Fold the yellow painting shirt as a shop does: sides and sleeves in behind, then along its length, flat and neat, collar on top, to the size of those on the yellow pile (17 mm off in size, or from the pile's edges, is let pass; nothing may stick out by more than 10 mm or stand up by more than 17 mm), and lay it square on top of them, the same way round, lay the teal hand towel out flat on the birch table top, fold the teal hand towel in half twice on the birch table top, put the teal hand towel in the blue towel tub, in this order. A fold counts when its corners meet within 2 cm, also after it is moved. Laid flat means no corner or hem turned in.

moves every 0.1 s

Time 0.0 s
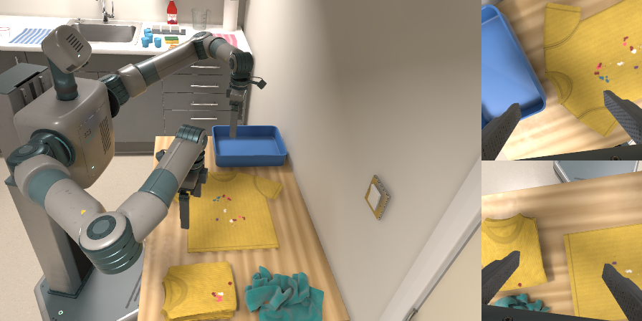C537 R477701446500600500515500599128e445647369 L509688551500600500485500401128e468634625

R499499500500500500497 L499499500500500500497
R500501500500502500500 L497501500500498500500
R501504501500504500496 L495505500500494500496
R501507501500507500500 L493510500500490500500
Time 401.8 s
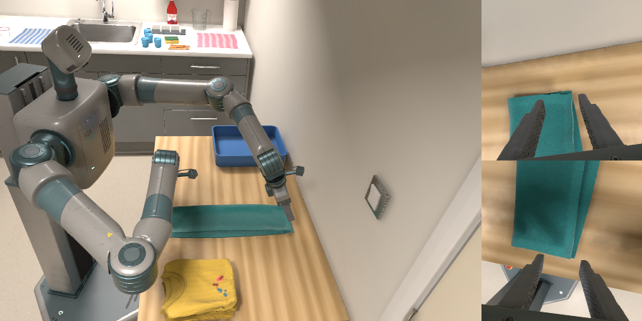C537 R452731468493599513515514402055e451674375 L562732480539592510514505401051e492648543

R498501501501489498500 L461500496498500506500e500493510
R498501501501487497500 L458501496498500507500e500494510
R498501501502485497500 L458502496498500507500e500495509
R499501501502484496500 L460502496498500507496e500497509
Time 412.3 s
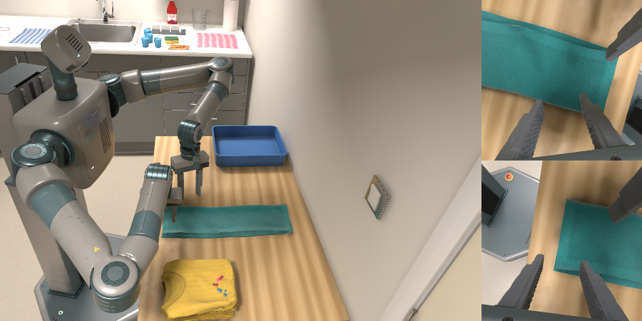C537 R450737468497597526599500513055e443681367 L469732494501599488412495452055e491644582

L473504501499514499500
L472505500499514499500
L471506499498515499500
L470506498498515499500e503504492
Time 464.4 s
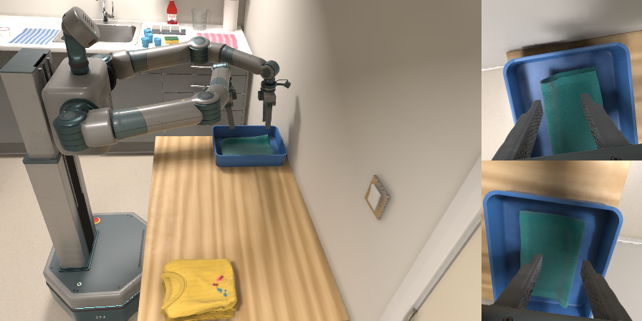C537 R506720608523597502488501599060e480653522 L548720614507600495512495401060e462647646

hold
hold
R500499499
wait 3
L498499502497500499500
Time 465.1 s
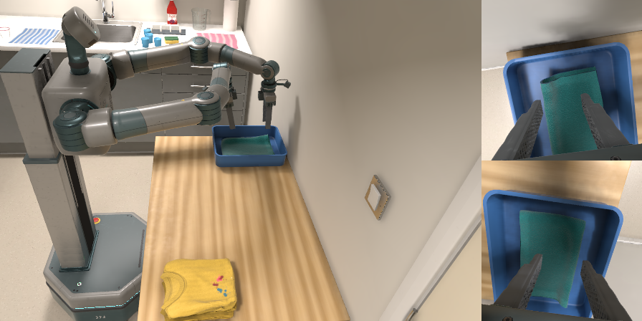C537 R506720609523597502488501599060e480653522 L548720614507600495512494401060e462647646

L497499506494500498500
L496498510490500497500
L496498513487500497500
L495498514485500497500
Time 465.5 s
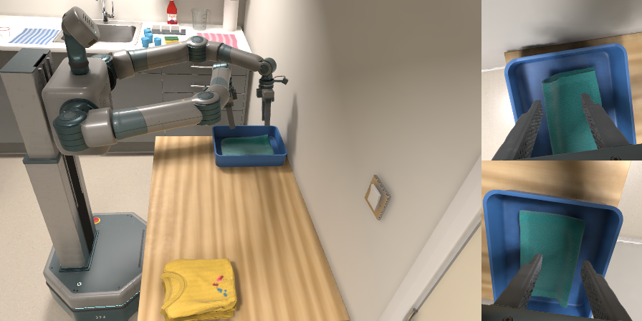C537 R506720609523597502488501599060e480653523 L547720618510598483512482402060e459649654

L495498515484500496500
L496497515483501496500
L495497516483501496500
L496497516484501496500e487515521
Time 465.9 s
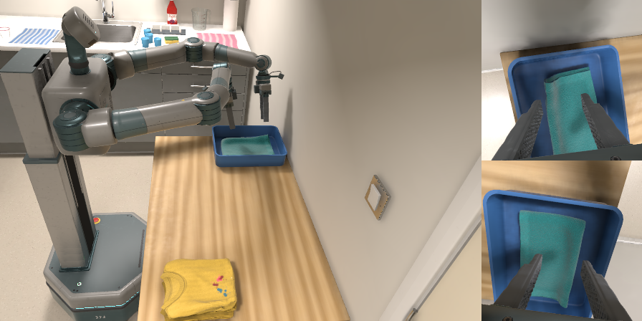C537 R506720609523597502488501599060e480653522 L546719623514592464510462408060e454655665

L495497515485500497500e488515518
L496496512487500497500
L497496510489500498500
L497498506
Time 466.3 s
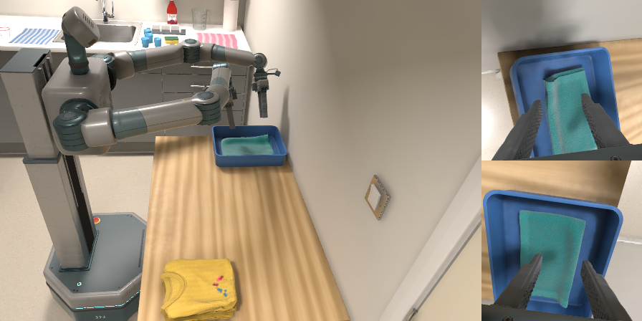C537 R506720609523597502488501599060e480653522 L545719628516585450508449415060e449659672

L498499503497500499500
L498499499
hold
hold
hold
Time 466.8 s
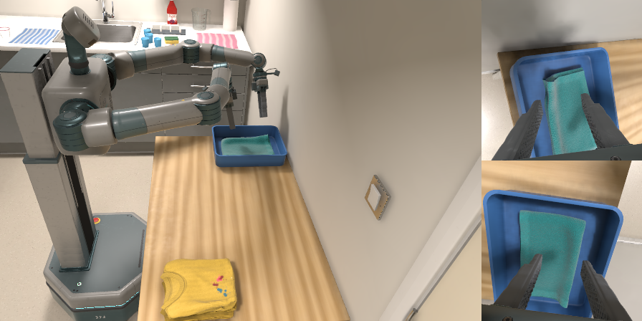C537 R506720609523597502488501599060e480653522 L545719629517584449508447416060e448660673

R497496490501500500500 L503503488505500501503
R495492482 L507507477510500502506
R495489475502499500500 L509510469514500502500
R495489473 L509511469515499502504
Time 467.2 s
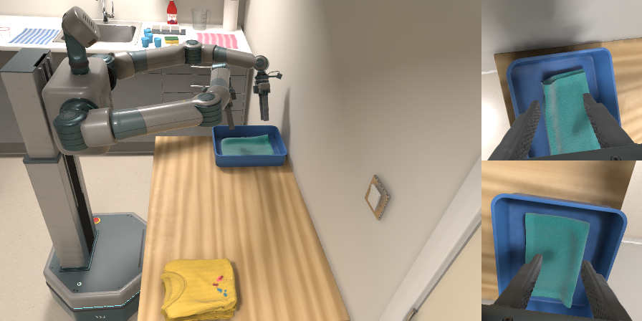C537 R505718604523597503487500599060e482651517 L547721623515589457509455411066e452659667

R494489474 L508511473515499502500
R493490475501500500500 L507513476515499502503
R493490474 L507514479515499502500
R494491473501500500500 L506514481515499502503
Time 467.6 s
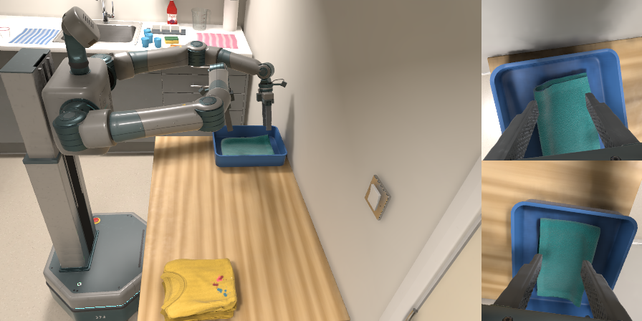C537 R503715595523597505487498599060e484649507 L550726614513595473511472405073e459656656

R494492472501500500500 L505513483515499502500e517494461
R494492472501500500500 L504513486515499502500e516497461
R494492472502500499500 L504515488512499501500e516502464
R494492473502500499500 L503517489509500501500
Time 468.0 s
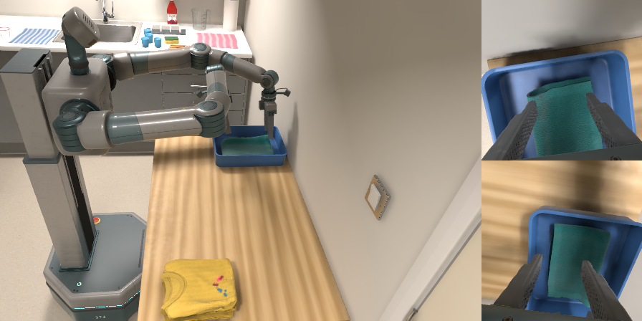C537 R501712586524597507487496599060e485648497 L552731609512599490512489401076e464654644

R494493473503500500500 L503519491507500501500
R493494473503500500500 L502520492506500501500
R493494473503499500500 L501519494506500500500
R493494472503499500500 L500516496506500500500
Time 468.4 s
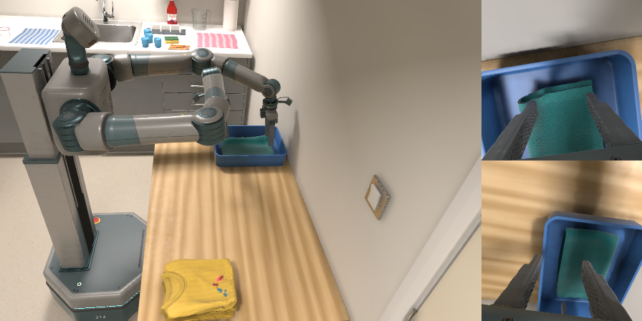C537 R499710577525596510486493599060e485648485 L553738606510599498512496401076e466658637

R494494472 L499513497
R494494472502500500500 L499512498
R494495472503500499500 L499511499
R493495472503500499500 L499510500
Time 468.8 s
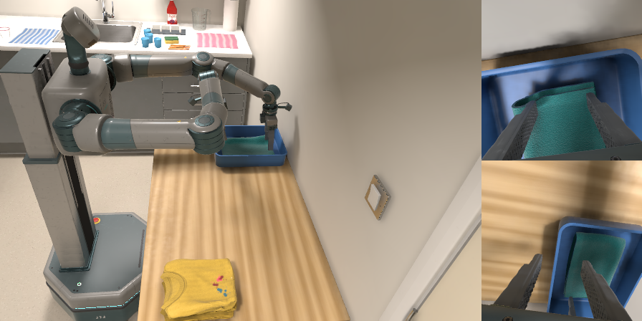C537 R497709567525596514486490598060e484648473 L553743606510599501512500401076e467661634

R493496472503500500500 L499508499
R493496473502500500500 L498508499
R495497481 L498507499
R497498490 L498506500
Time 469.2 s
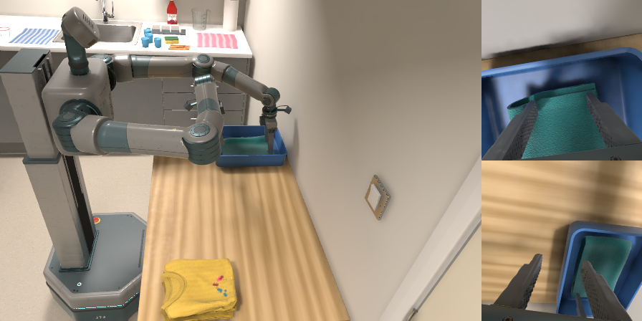C537 R495708558526595517486486598060e482648463 L553746605510599501512500401076e467663634

L499504500
R499499500500500500500 L499503501
hold
hold
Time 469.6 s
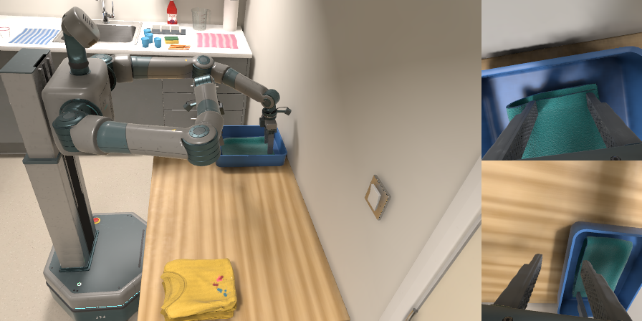C537 R495707558526595517486486598060e481648462 L553748605510599501512500401076e467664634

hold
hold
hold
hold
R499499501 L498499501
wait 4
L499500500
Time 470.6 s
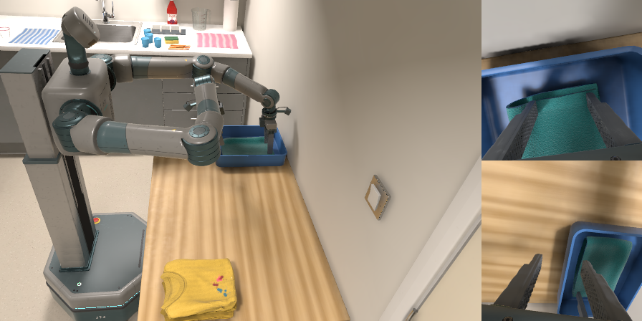C537 R495707558526595517486486598060e481648462 L553748606510599501512500401076e467664634

L499501500
L498503500
L498503500
L498504500
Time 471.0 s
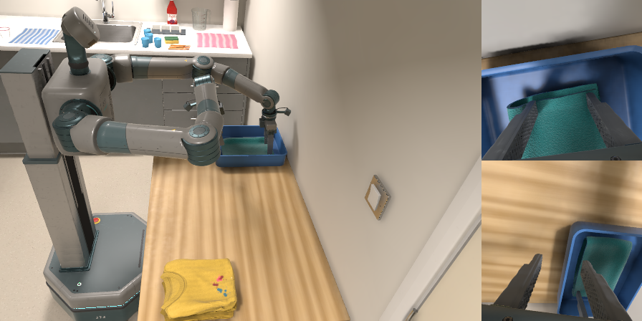C537 R495707558526595517486486598060e481648462 L553749606510599501512500401076e467664634

L499504500
L499504499
L498503499
L498503500
hold
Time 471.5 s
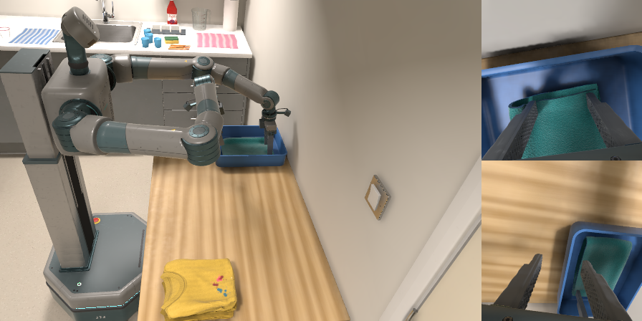C537 R495707558526595517486486598060e481648462 L553750606511599501512500401076e467665633

hold
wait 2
L498496500
L498489500499500500500
L498484501498500500500
